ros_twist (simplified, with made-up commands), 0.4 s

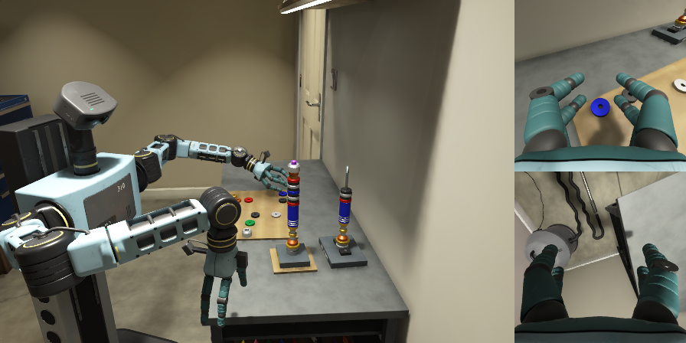R 529 -173 108, 0 0 -100, 0 100 0, 112, tips 19 -66 131, 19 66 131, -19 66 131, -19 -66 131. L 466 586 61, 91 -14 -39, -15 -99 -1, 42, tips 19 29 131, 19 -29 131, -19 -29 131, -19 29 131. Base. Camera 810 -774 658, -30 88 -36, 95 31 -2

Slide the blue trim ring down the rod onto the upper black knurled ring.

right_twist: {linear: {x: 0.000, y: 0.000, z: 0.000}, angular: {x: 0.00, y: 0.00, z: 0.00}}
right_gripper: {position: 0.112}
right_thumb: {thumb_x: 0.000, thumb_y: 0.000, thumb_z: 0.000}
right_index: {index_x: 0.000, index_y: 0.000, index_z: 0.000}
right_middle: {middle_x: 0.000, middle_y: 0.000, middle_z: 0.000}
right_ring: {ring_x: 0.000, ring_y: 0.000, ring_z: 0.000}
left_twist: {linear: {x: 0.000, y: -0.003, z: -0.023}, angular: {x: 0.00, y: 0.00, z: 0.00}}
left_gripper: {position: 0.042}
left_thumb: {thumb_x: 0.000, thumb_y: 0.000, thumb_z: 0.000}
left_index: {index_x: 0.000, index_y: 0.000, index_z: 0.000}
left_middle: {middle_x: 0.000, middle_y: 0.000, middle_z: 0.000}
left_ring: {ring_x: 0.000, ring_y: 0.000, ring_z: 0.000}
cmd_vel: {linear: {x: 0.000, y: 0.000}, angular: {z: 0.000}}
